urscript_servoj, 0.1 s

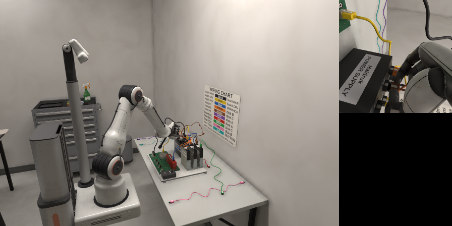R joints -39 26 116 -1 -36 -52, 635 453 156, 87 7 -50, -5 100 6, 6, tips 24 47 154, 25 85 157, 9 64 89, -15 61 79, -31 60 72. Torso joints 485. Base. Camera 33 -931 814, 33 90 -29, 94 -34 -1
servoj([-0.6821, 0.4531, 2.0180, -0.0177, -0.6252, -0.9105])
rq_move(243)
set_thumb([0.024, 0.047, 0.154])
set_index([0.025, 0.085, 0.157])
set_middle([0.009, 0.064, 0.089])
set_ring([-0.015, 0.061, 0.079])
set_little([-0.031, 0.060, 0.072])
set_torso([0.485])
set_base([0.000, 0.000, 0.0000])

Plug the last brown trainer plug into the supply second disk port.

servoj([-0.6754, 0.4692, 2.0187, -0.0279, -0.6510, -0.8798])
rq_move(255)
set_thumb([0.026, 0.064, 0.146])
set_index([0.028, 0.069, 0.148])
set_middle([0.009, 0.064, 0.090])
